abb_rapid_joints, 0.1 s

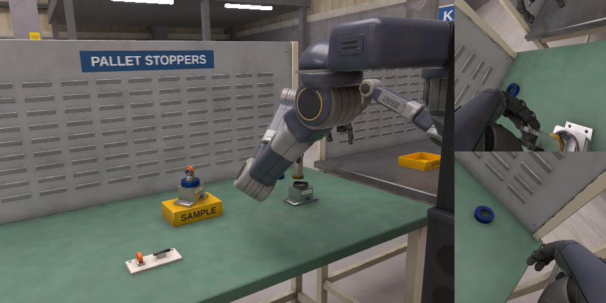R joints 58 62 -57 84 56 -79 -1, 574 -350 171, -1 0 -100, 98 18 -1, 80, tips 15 -1 125, 24 94 125, 6 94 125, -10 40 66, -21 39 59. L joints 6 48 -48 98 32 -90 15, 476 -50 159, 0 1 -100, -75 66 1, 21, tips 16 -27 124, 24 -63 125, 6 -62 125, -10 -43 56, -22 -42 51. Torso joints 630. Base. Camera -445 729 455, 86 -47 -22, -48 -87 -4
T_ROB_R: MoveAbsJ [58.2,62.2,-56.7,83.9,55.8,-79.0,-1.2], vmax, fine, tool0;
T_ROB_R: g_MoveTo 79.7;
T_ROB_R: Set_thumb [15.2,-0.7,124.5];
T_ROB_R: Set_index [23.8,94.0,125.4];
T_ROB_R: Set_middle [6.5,94.0,125.4];
T_ROB_R: Set_ring [-9.7,40.2,66.0];
T_ROB_R: Set_little [-21.4,38.7,59.4];
T_ROB_L: MoveAbsJ [6.0,48.3,-48.4,98.2,32.4,-90.4,14.6], vmax, fine, tool0;
T_ROB_L: g_MoveTo 21.0;
T_ROB_L: Set_thumb [15.5,-27.0,124.0];
T_ROB_L: Set_index [23.9,-63.5,125.2];
T_ROB_L: Set_middle [6.0,-62.5,125.1];
T_ROB_L: Set_ring [-9.7,-42.7,56.0];
T_ROB_L: Set_little [-21.8,-41.7,51.0];
Set_torso [630.3];
Set_base [0.0,0.0,0.0];

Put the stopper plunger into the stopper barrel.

T_ROB_R: MoveAbsJ [58.2,62.2,-56.7,84.0,55.7,-79.0,-1.2], vmax, fine, tool0;
T_ROB_R: g_MoveTo 79.8;
T_ROB_R: Set_thumb [15.3,-1.4,124.5];
T_ROB_R: Set_index [23.8,94.2,125.4];
T_ROB_R: Set_middle [6.4,94.2,125.4];
T_ROB_R: Set_little [-21.2,38.6,59.4];
T_ROB_L: MoveAbsJ [4.5,48.6,-48.5,97.1,32.0,-89.4,15.0], vmax, fine, tool0;
T_ROB_L: g_MoveTo 6.2;
T_ROB_L: Set_thumb [18.2,-54.5,114.0];
T_ROB_L: Set_index [21.5,-48.7,120.2];
T_ROB_L: Set_middle [5.5,-48.8,119.0];
T_ROB_L: Set_ring [-9.8,-43.0,55.9];
T_ROB_L: Set_little [-21.2,-40.8,51.9];
Set_base [-0.2,-0.1,0.0];
